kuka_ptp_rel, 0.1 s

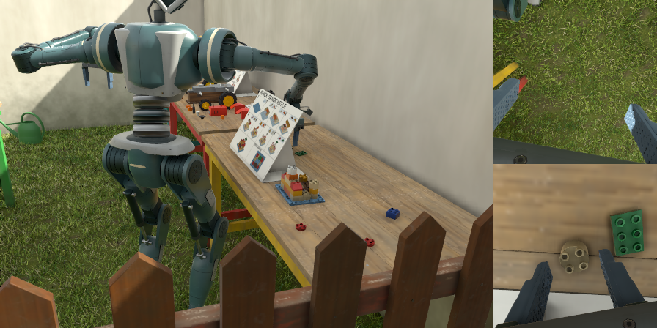R joints 79 51 -113 76 -89 57 60, 490 -359 42, 1 1 -100, -55 -84 -1, 50. L joints 109 120 -95 139 92 -105 19, 199 432 282, 0 0 -100, -1 100 0, 110. Torso joints 406. Base. Camera -1258 -817 653, 87 33 -37, 36 -93 2

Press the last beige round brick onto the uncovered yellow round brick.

R: PTP_REL {A1 -1.16, A2 -0.70, A3 0.06, A4 -1.30, A5 0.07, A6 -0.90, A7 -0.75}
